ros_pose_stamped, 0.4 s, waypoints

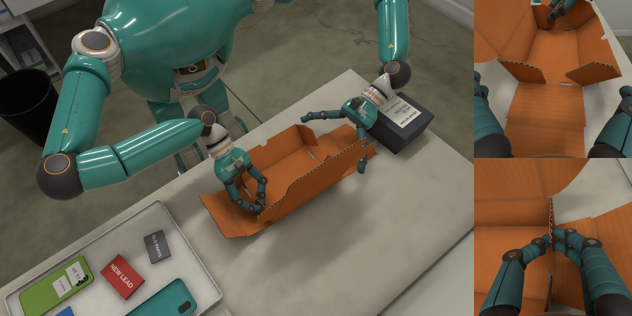R 561 -87 43, 76 10 -64, 8 -99 -6, 0, tips 0 -9 145, 12 6 146, -12 7 146. L 537 150 49, 8 -85 -52, -100 -6 -7, 126, tips 0 102 126, 12 -103 128, -12 -100 130. Base. Camera 820 -270 794, -45 24 -86, 55 84 -5
right_pose: {position: {x: 0.5607, y: -0.0867, z: 0.0428}, orientation: {x: -0.904, y: -0.025, z: -0.424, w: 0.043}}
right_gripper: {position: 0.0000}
right_thumb: {thumb_x: 0.0000, thumb_y: -0.0086, thumb_z: 0.1454}
right_index: {index_x: 0.0115, index_y: 0.0065, index_z: 0.1463}
right_middle: {middle_x: -0.0115, middle_y: 0.0071, middle_z: 0.1458}
left_pose: {position: {x: 0.5367, y: 0.1499, z: 0.0494}, orientation: {x: 0.623, y: -0.612, z: 0.375, w: 0.313}}
left_gripper: {position: 0.1261}
left_thumb: {thumb_x: 0.0000, thumb_y: 0.1019, thumb_z: 0.1259}
left_index: {index_x: 0.0115, index_y: -0.1025, index_z: 0.1284}
left_middle: {middle_x: -0.0115, middle_y: -0.1004, middle_z: 0.1298}
base: {forward: 0.0000, left: 0.0000, turn_left: 0.000}

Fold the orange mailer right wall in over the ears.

right_pose: {position: {x: 0.5614, y: -0.0867, z: 0.0391}, orientation: {x: -0.906, y: -0.027, z: -0.420, w: 0.041}}
right_thumb: {thumb_x: 0.0000, thumb_y: 0.0034, thumb_z: 0.1394}
right_index: {index_x: 0.0115, index_y: -0.0022, index_z: 0.1429}
right_middle: {middle_x: -0.0115, middle_y: 0.0021, middle_z: 0.1438}
left_pose: {position: {x: 0.5424, y: 0.1294, z: 0.0238}, orientation: {x: 0.601, y: -0.616, z: 0.398, w: 0.319}}
left_thumb: {thumb_x: 0.0000, thumb_y: 0.1021, thumb_z: 0.1257}
left_index: {index_x: 0.0115, index_y: -0.1020, index_z: 0.1281}
left_middle: {middle_x: -0.0115, middle_y: -0.1016, middle_z: 0.1287}
